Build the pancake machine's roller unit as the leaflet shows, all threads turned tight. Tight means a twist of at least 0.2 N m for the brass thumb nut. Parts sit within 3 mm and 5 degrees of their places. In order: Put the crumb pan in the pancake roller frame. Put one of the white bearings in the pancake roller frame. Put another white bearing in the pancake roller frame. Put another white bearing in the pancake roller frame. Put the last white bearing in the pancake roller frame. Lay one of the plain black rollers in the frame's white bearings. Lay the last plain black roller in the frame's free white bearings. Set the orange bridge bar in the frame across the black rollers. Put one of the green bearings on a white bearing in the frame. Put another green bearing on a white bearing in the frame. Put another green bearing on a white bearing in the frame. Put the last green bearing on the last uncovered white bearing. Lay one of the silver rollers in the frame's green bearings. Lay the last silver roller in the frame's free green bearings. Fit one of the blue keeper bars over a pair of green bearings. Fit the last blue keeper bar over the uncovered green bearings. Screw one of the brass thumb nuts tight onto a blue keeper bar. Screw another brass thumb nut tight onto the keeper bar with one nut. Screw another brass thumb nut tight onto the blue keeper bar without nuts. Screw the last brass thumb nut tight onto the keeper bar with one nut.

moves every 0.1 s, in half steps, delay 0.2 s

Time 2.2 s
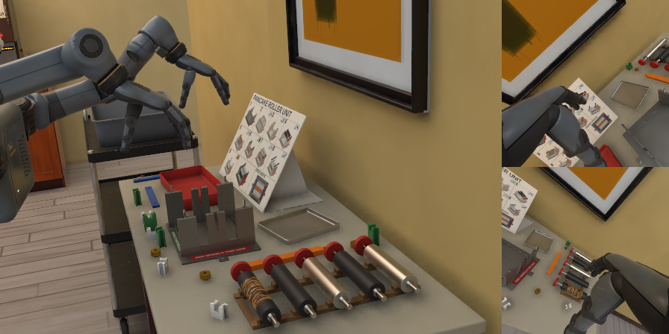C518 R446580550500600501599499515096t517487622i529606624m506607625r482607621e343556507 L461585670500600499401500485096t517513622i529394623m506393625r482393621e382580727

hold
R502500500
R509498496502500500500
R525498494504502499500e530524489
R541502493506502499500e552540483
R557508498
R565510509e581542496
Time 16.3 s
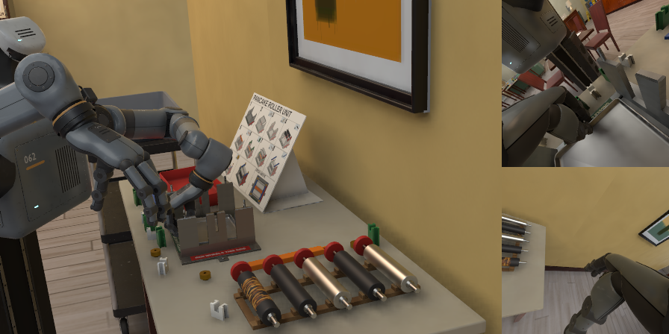C518 R447583471500600500592500462096t517487622i529606623m506607625r482607621e341570479 L442661626500600500599500514000t517459623i524446625m506448623r487450621e432608706

Lr501509495
hold
hold
R500504510500492500500t500505501i499495501m500494500r500495500 Lt504474488i499517492m500505497r500505498
R498512521500482500500t500511502i499489501m500489500r501489500 L500500500t500499500i500501500m500501500r500500501
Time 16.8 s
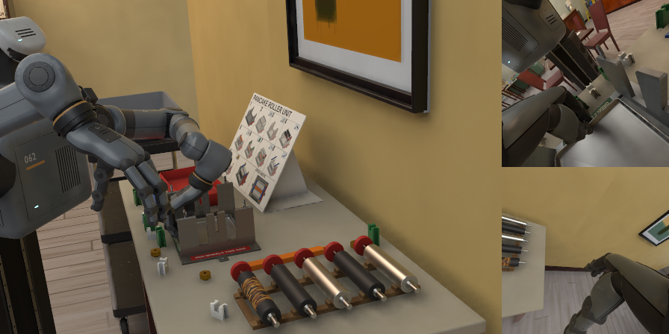C518 R447583471500600500592500462096t517487622i529606623m506607625r482607621e341570479 L442661626501600500599499515000t517460623i524446625m506448623r487450621e432608706

R496520535500468500500t500510501i499489501m500488500r501488500 Lt500501500i500499500m500499500r500499500
R493530552500454500500t500512500i499488500m500488500r501489500 L500498500t500501500i500499500m500498500r500498499
R491538567500442500500t500511500i499488500m500488500r501488500 Lt500501499i500499499m500498499r500498499
R491544575502434500500t500512500i499489500m500488500r501488500 L500494500t500502499i500498499m500497499r500497500
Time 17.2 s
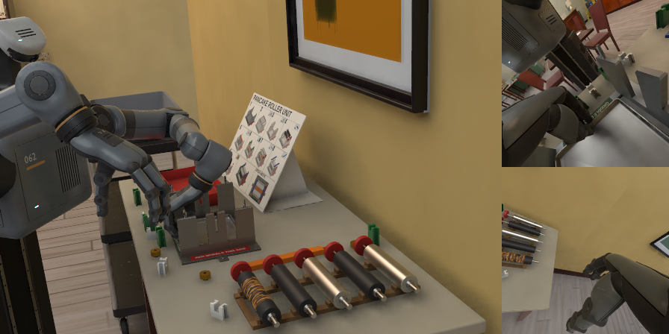C518 R447586477500600500598500479080t517498624i528594625m506595625r483595621e338570479 L442661626500600500599500515000t517462624i524444626m506446624r487449622e432608706

R492546579502432500500t500514500i499489500m500488500r501488500 L500484500t500508500i501491499m500491501r499488500
R492548581502430500500t500512500i499488500m500488500r501488500 L500470502500500502500t500509500i501490499m500491501r499488500
R492548581502430502500t500510500i499489500m500488500r501489500 L507448503500496502500i501493500e503468506
R492546581500430502500t500508500i499494500m500495500r500495500 L521428506500486500500t500503500i500498500
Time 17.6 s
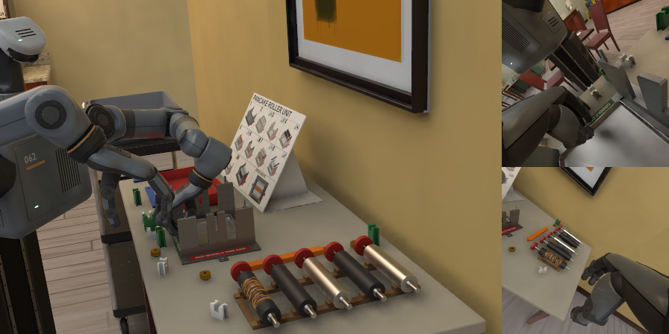C518 R445596494500600500596500529049t517514624i526579625m506580625r484580621e335571480 L442659626500600499599500514012t517467623i525439624m506440624r486441621e432608706

R492546581500428500500t500502500i500497500m500496500r500496500 L548424516500470500500m500499501
R492548579502430500500t500503500 L572430526500454502500r500499500
R492548579502430502500t500502499i500497499e556530494 L586436529500444502500
R492546581500430500500t501511498i499493499m500496499 L591438531500440500500
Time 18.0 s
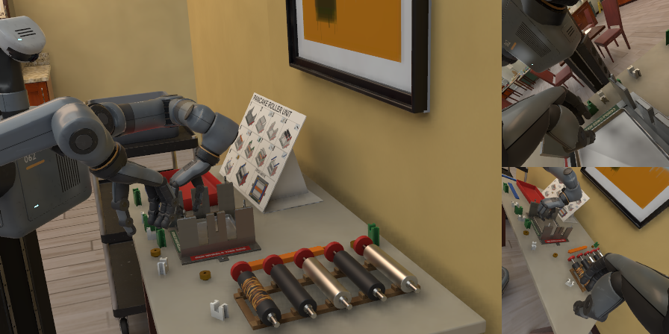C518 R443606512500600500567500574033t517521624i526571625m506571625r485571621e342575478 L450643629500600499595500530021t517472623i525434624m506435624r486435621e432599708

R492546581500430500500t500501500i500501500m500500499 L591438533500442500500
R490548579502430500500i500502501m500501500 L591438533500442500500
R492546579502430502500 L588440529502442500500
R492546579500430502500i500501500 L588440529502442500500e503474495
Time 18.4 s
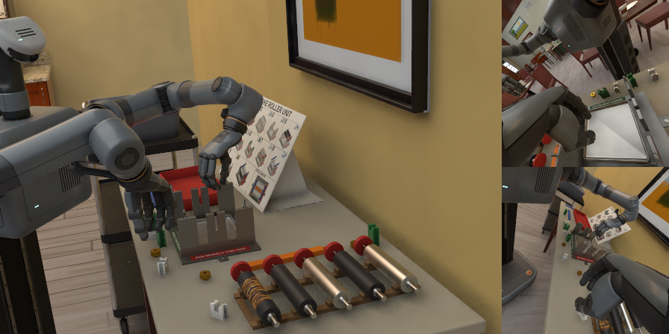C518 R441617530500600500519500598025t517527623i525568624m506569624r485570621e355583477 L469629636500600499573501569021t517472623i525434624m506435625r486435621e428589711

R492546579500432500500e584532530 L591438531500442498500
R492546579500432500500e581530534 L589438531500442498500
R490546581500430500500e580532541 L587438531502442500500
R490546581502430500500e582532552 L589440531502442500500
